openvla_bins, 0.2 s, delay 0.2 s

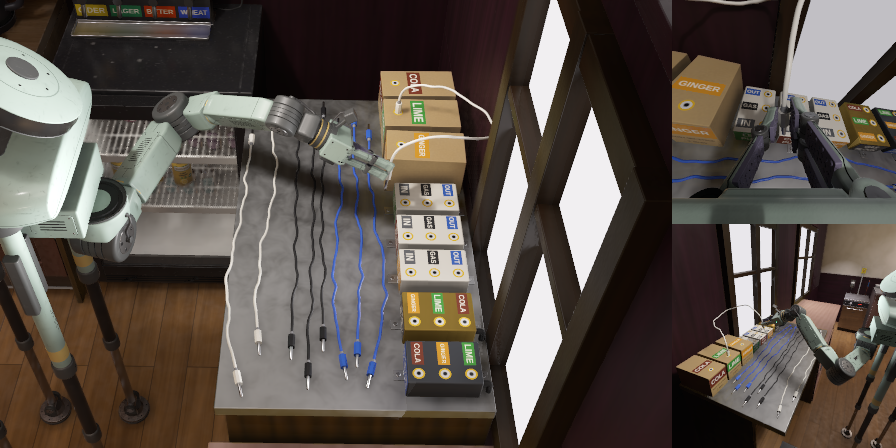R 103 -128 1794, 86 41 31, 2 59 -81, 15. Base. Camera 1433, 3 -67 -74

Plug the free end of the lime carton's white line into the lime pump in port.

141 136 145 141 129 120 1 128 128 128
